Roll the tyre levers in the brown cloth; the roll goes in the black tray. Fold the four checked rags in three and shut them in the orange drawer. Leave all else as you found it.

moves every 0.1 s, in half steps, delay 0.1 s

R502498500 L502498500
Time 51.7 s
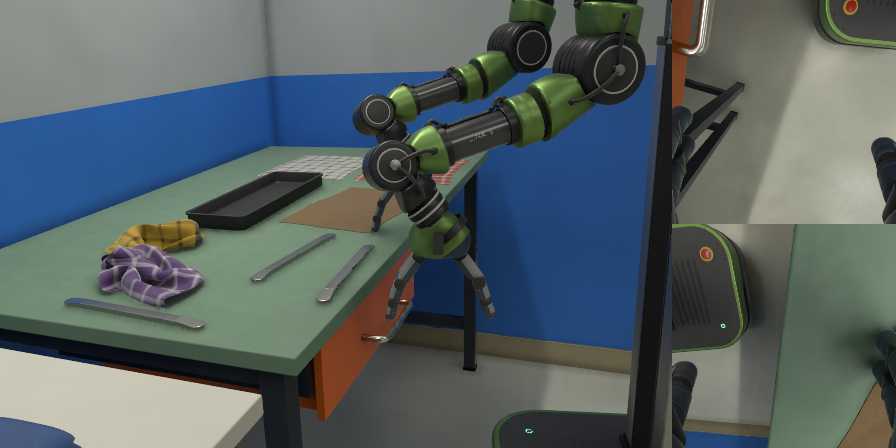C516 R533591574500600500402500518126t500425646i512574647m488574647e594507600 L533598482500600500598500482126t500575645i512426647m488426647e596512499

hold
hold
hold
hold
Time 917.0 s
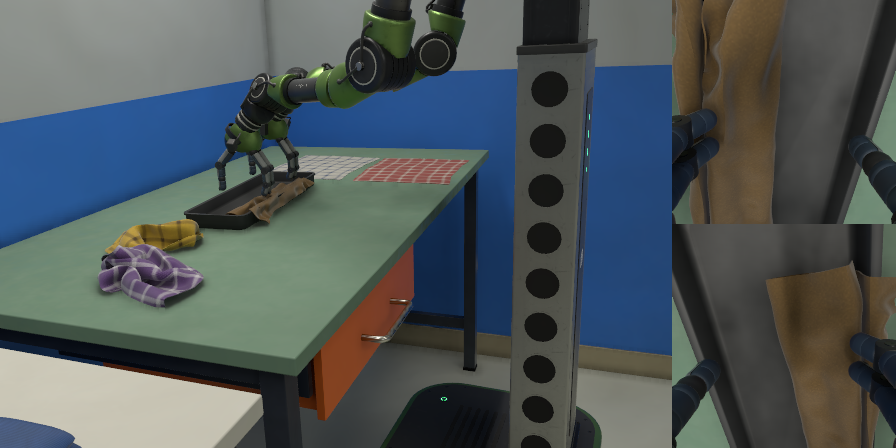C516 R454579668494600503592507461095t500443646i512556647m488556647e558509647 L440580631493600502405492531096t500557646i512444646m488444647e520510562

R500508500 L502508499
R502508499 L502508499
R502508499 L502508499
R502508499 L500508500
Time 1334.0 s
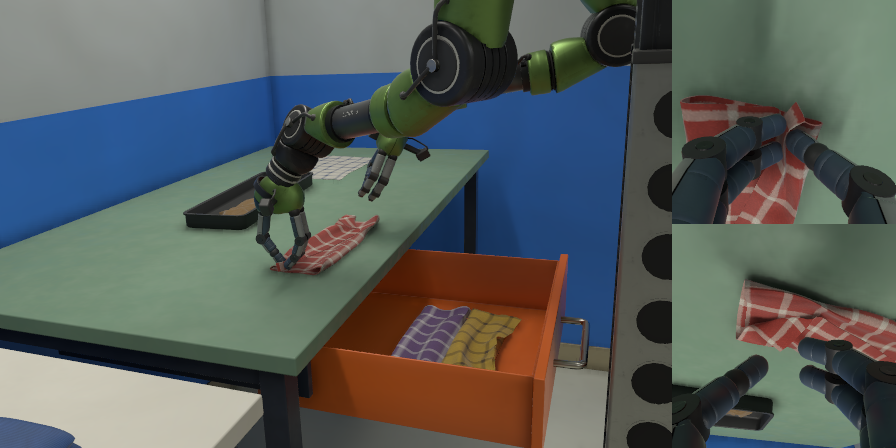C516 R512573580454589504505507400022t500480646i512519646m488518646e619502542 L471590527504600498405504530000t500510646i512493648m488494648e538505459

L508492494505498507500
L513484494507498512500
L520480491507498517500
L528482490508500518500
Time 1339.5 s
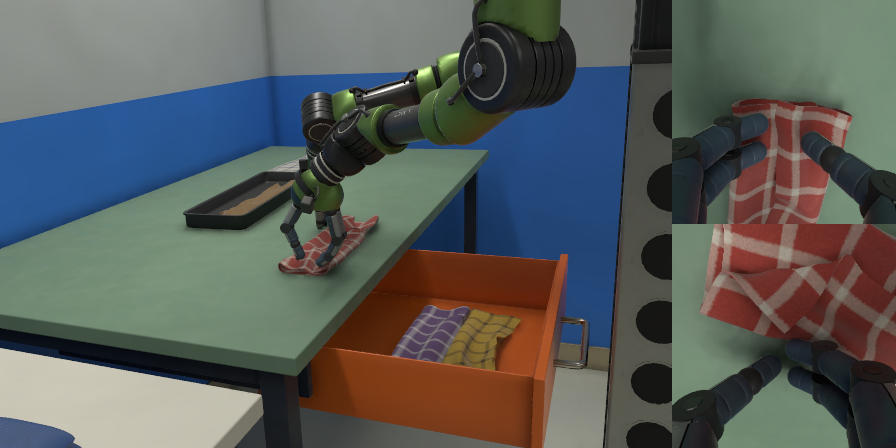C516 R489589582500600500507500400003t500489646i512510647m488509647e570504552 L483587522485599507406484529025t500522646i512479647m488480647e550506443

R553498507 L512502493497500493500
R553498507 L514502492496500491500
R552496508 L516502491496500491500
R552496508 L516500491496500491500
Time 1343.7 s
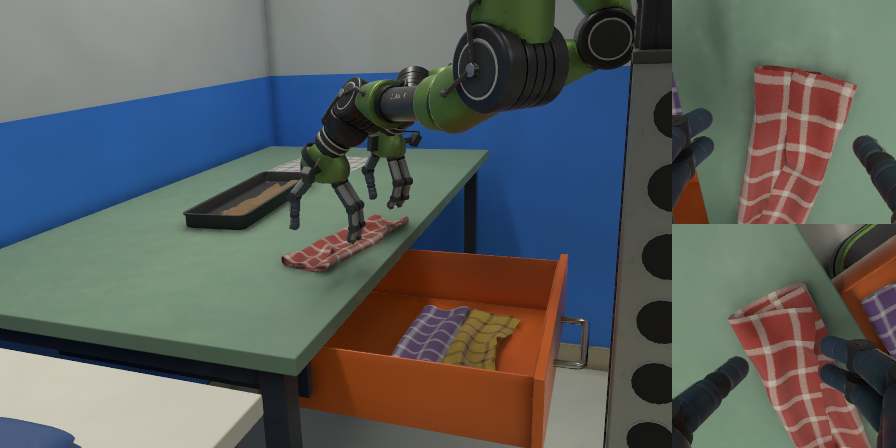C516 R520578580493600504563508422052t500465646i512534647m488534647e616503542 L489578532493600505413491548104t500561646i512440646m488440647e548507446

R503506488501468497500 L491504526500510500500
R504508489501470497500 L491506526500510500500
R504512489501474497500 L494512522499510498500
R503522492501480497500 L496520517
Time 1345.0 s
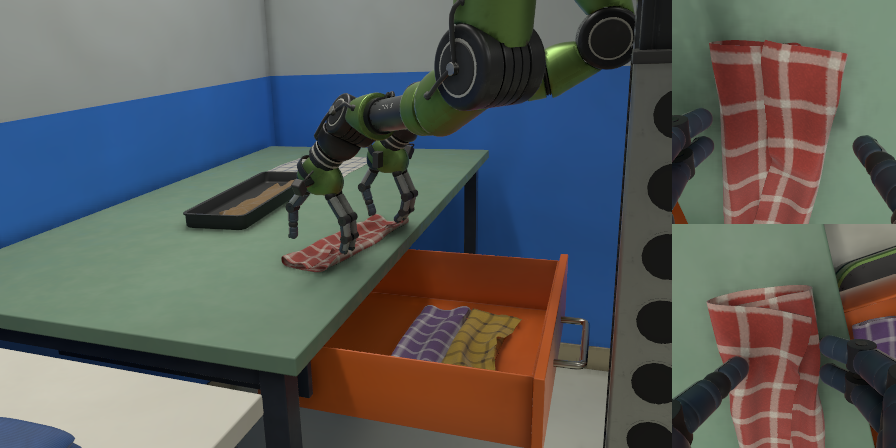C516 R521585577495600504580506441052t500465646i512534647m488534647e616503541 L487585538494600505417492555104t500561646i512440646m488440647e544506453

hold
R502500499 L502500499
R502502499 L502504499
R504508498 L502508499
R504512498 L501512497
R504516498 L501514497
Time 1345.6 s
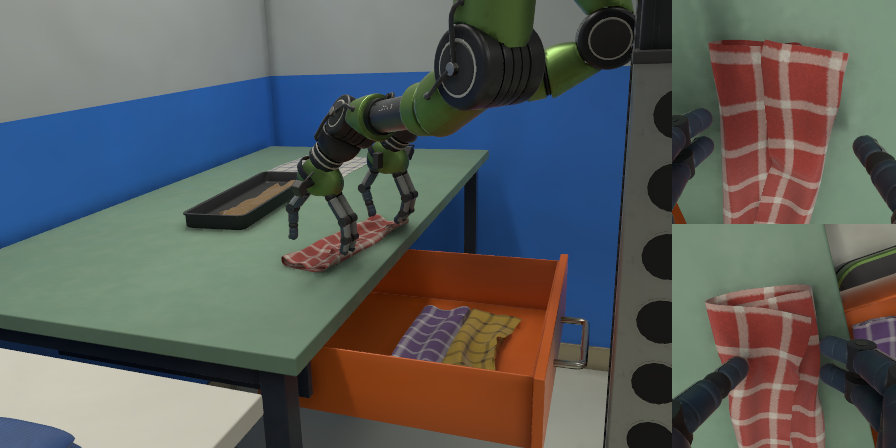C516 R521586577495600504580506441052t500465646i512534647m488534647e616503541 L487585538494600505417492555104t500561646i512440646m488440647e544506453

R506518498 L501518497
R506520498 L502518499
R503518497 L502516499
R503514497 L502512499
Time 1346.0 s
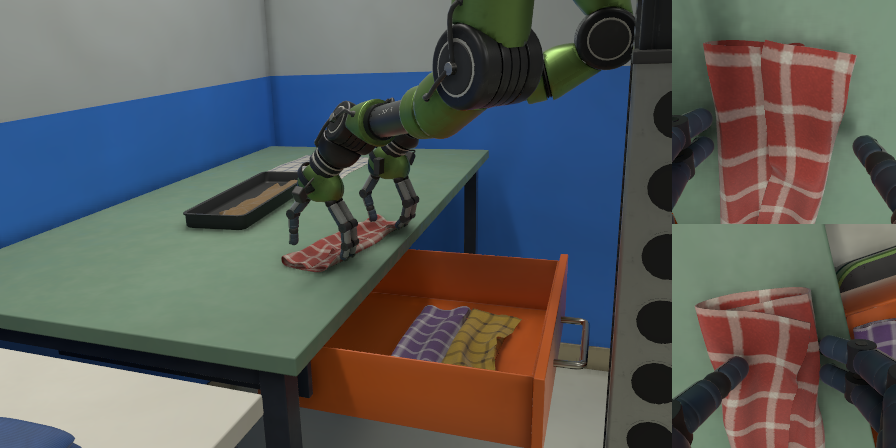C516 R521589577495600504580506441052t500465646i512534647m488534647e615503541 L487588538494600505417492555104t500561646i512440646m488440647e544506454

L502508499
R502504499
hold
hold
hold
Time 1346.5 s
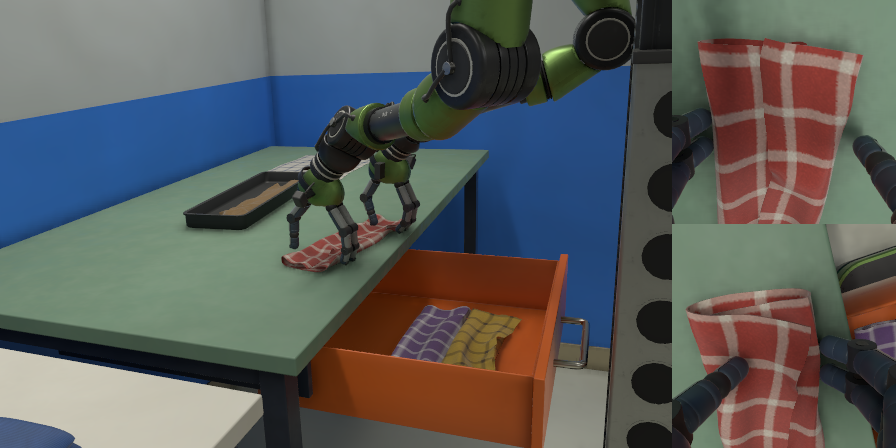C516 R522591577495600504580506441052t500465646i512534647m488534646e615503542 L487590538494600505417492555104t500561646i512440646m488440647e543506454

L503500497t500493500i500509500m500508500
L505500496t500489500i500512500m500511500
L507500495t500489500i500512500m500511500
L507500495t500489500i500512500m500512500
Rm500501500 L508500494t500489500i500505500m500512500
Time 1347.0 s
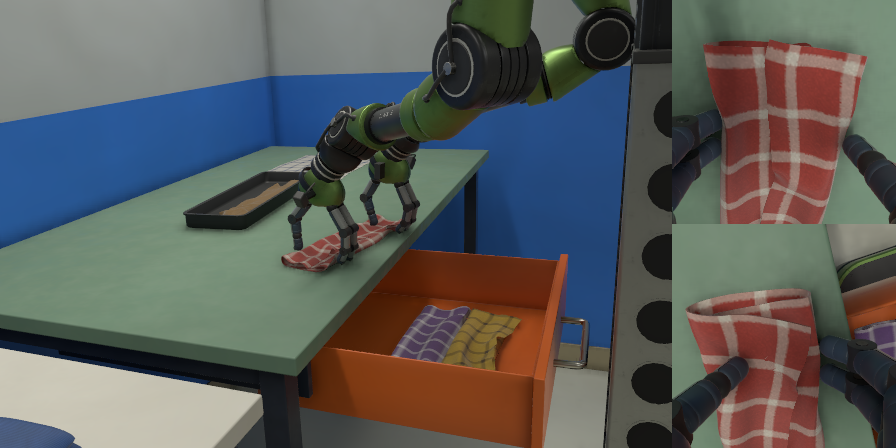C516 R522591577496600504580506441052t500465646i512534647m488534646e615503542 L487590538494600505417492555085t500551646i512451646m488448647e544506454

L508500494t500496500i500505500m500510500
Ri500499500 L508500494t500496500i500505500m500505500
L508500494t500497499i500504500
L508500494t500490499i500507500m500506500
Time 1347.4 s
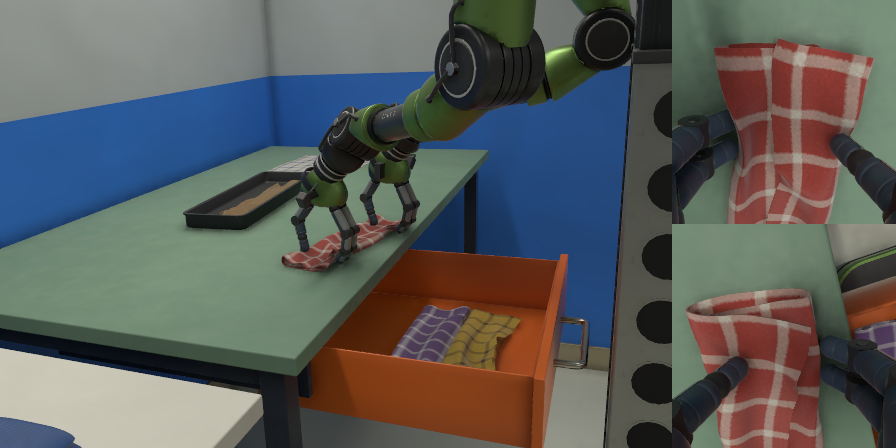C516 R522591577496600504580506441052t500465646i512534646m488534646e615503542 L488590537494600505417492555067t500543646i512458646m488459647e544506453

L508498494t500484497i500512499m500511499
L507498495t500487498
L507498495t500492499i500508499m500508499
Rm500501501 L507500495t500512502i500492501m500493501
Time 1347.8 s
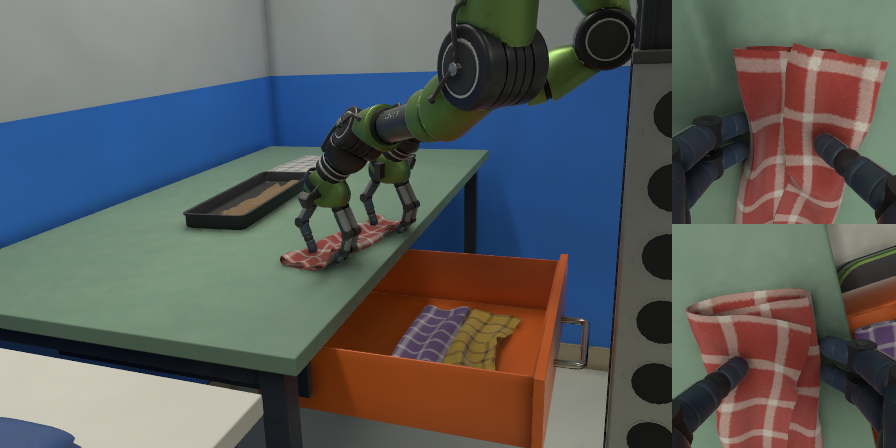C516 R522591577496600504580506441052t500465646i512534646m488534646e615503542 L490590536494600505417492555043t500529644i512469646m488468646e545506452

L508500494t500513502m500491501
hold
hold
Li500498500
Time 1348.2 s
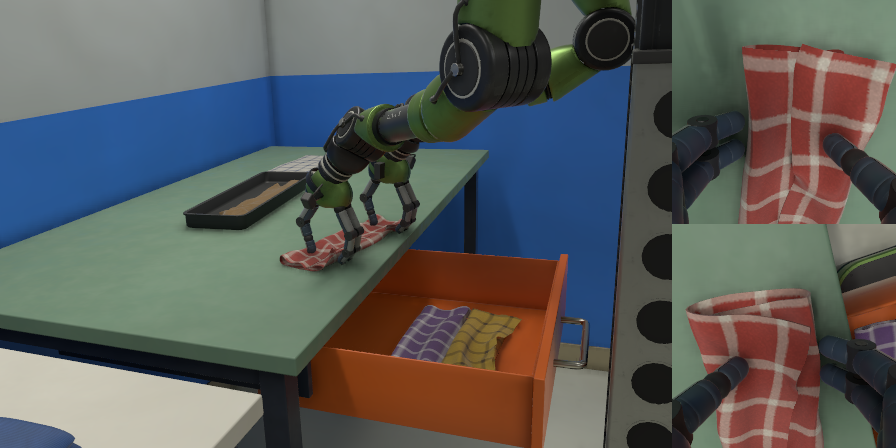C516 R522591577495600504580506441052t500465646i512534646m488534647e615503541 L491590536494600505417492555059t500539645i512463647m488463647e545507451

R502500499
Ri500501500
hold
Li500499500
hold
Lt500498500i500501500m500502500
L500498500t500490500i500510500m500510500
Rm500501500 L500496500t500488500i500512500m500512500
L499490503t500499500i500501500m500501500
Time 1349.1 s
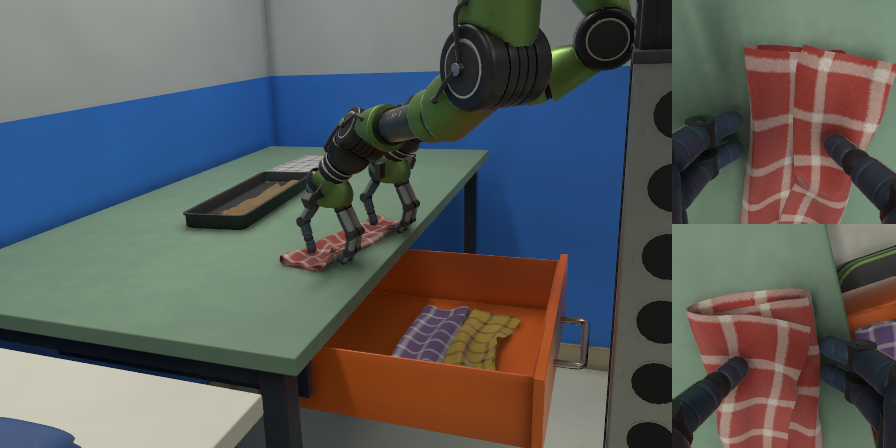C516 R522591577495600504580506441052t500465646i512534646m488534647e615503541 L491590535494600505417492555056t500537645i512463647m488464647e545507451

L500486504t500494499i500504499m500505499
L499482507t500496500i500504500m500504500
L500480509499500498500t500494499i500506499m500506499
Rm500501500 L497482514498500496500t500500501i500501500m500501500
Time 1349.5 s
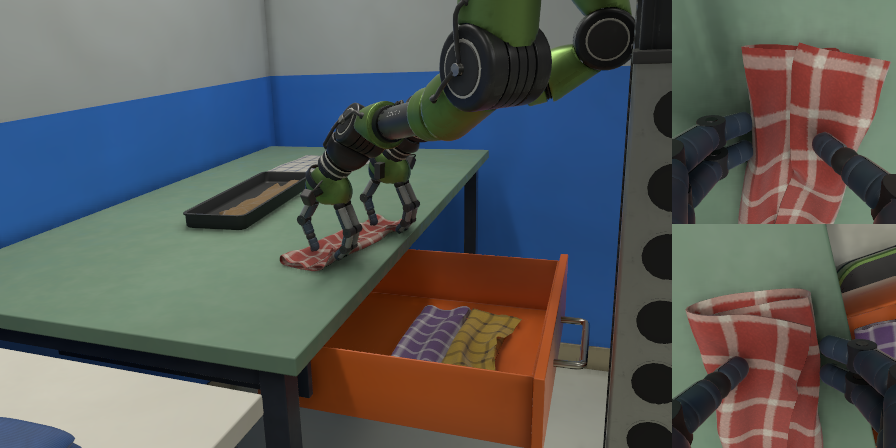C516 R522591577495600504580506441052t500465646i512534646m488534647e615503541 L490588536494600505417492555040t500528645i512471646m488472646e545507451

L495488519496498495500t500498500i500502500m500502500
L494494522495498493500t500493498i500505499m500505499
L494496527495498493500t500501500i500501500m500500501
L495500524494498492500t500502501
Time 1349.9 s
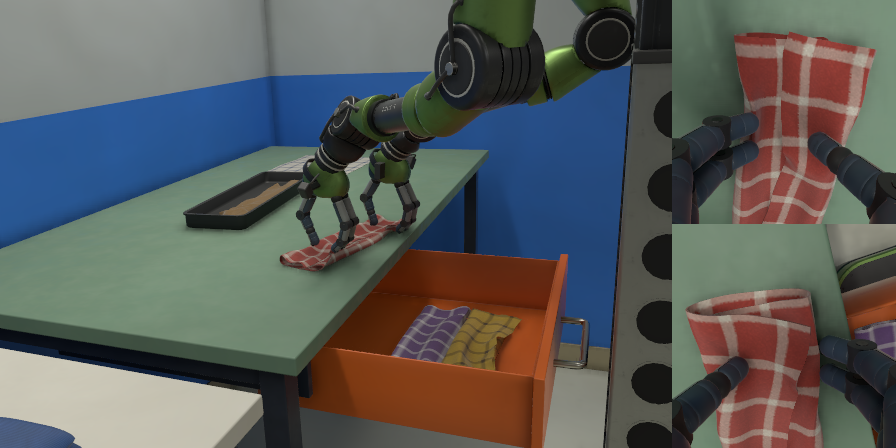C516 R522591577495600504580506441052t500465646i512534646m488534647e615503541 L490586539496600503417495555033t500525645i512474646m488475646e544506454

L494498527494498492500m500498501
L496504521495498493500m500499500
L496510517498498494500
L500516509498498496500
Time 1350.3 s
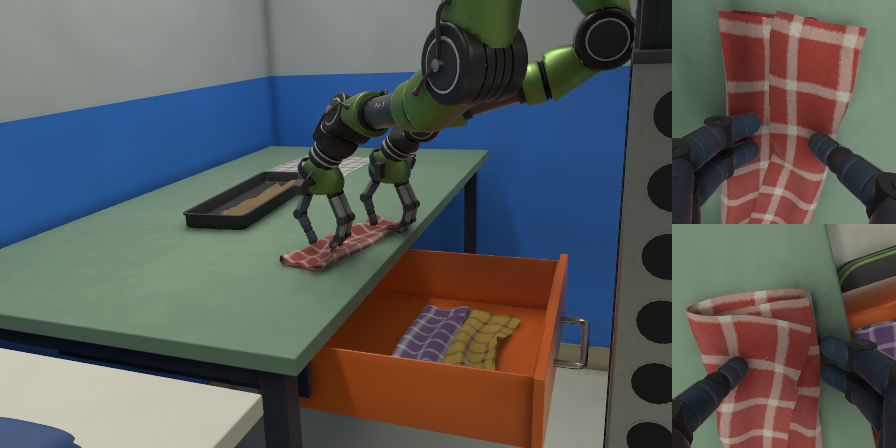C516 R522591577495600504580506441052t500465646i512534646m488534647e615503541 L489586543501600500416501554035t500527646i512474646m488474647e541505460

L500518504
L501516502
L500512500
hold
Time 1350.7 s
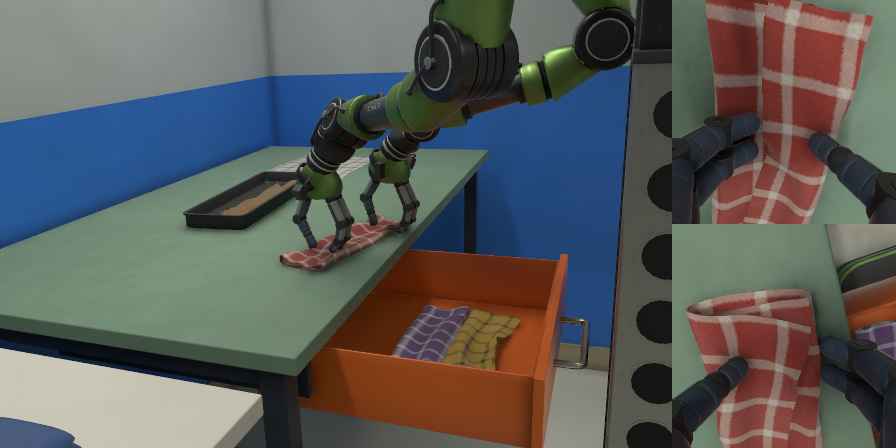C516 R522591577495600504580506441052t500465646i512534646m488534646e615503541 L488590545502600499415503553036t500527646i512474646m488474647e539505463

hold
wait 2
L502502499499500498500
Lt500501500
hold
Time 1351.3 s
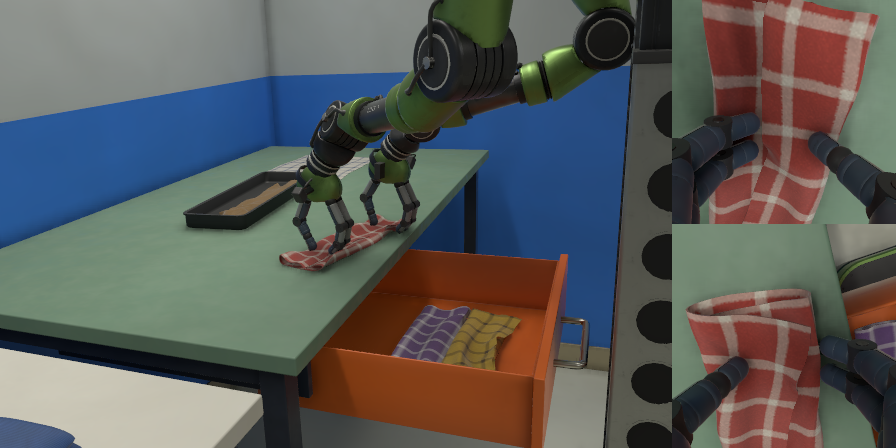C516 R522591577495600504580506441052t500465646i512534646m488534646e615503541 L488590545502600499416503553035t500527646i512474646m488474647e539505464

hold
Lt500496500i500503501m500505500
L500500500t500495500i500504501m500506500
L496500502t500495500i500505500
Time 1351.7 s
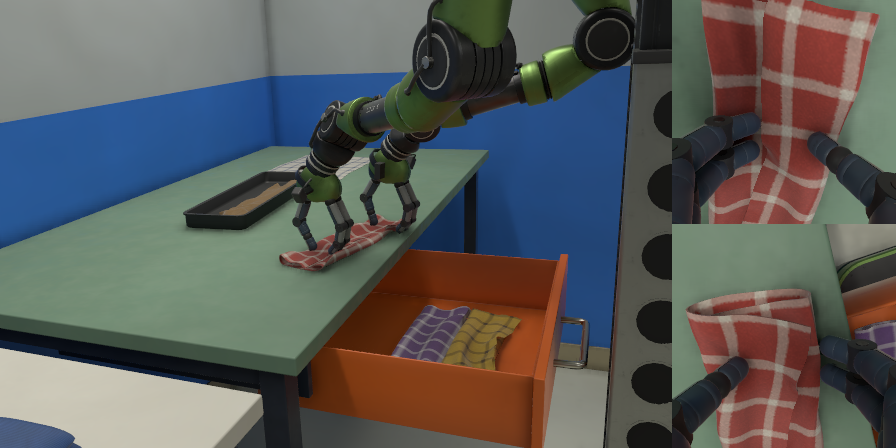C516 R522591577495600504580506441052t500465646i512534646m488534646e615503541 L488590545503600499415503553030t500524645i512476647m488477647e539505464

Lt500495500i500506500m500506500
L496500502t500495500i500506500m500506500
L496500502t500495500i500506500m500506500
L494500502t500495500i500506500m500506500
